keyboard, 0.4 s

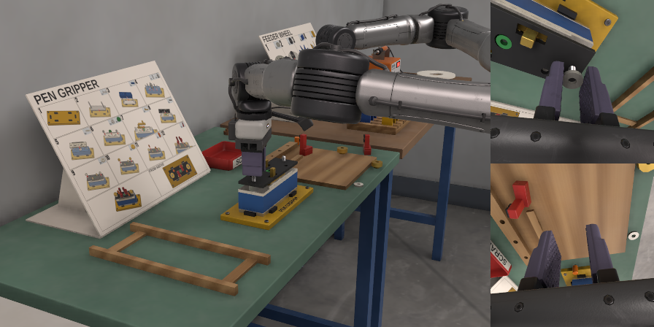R 215 379 1519, 0 100 0, 88 0 -48, 30. L 15 408 1181, 0 100 0, -22 0 -98, 21. Base. Camera 518, 0 32 95, 100 0 0

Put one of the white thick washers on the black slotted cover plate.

L> f12 x5
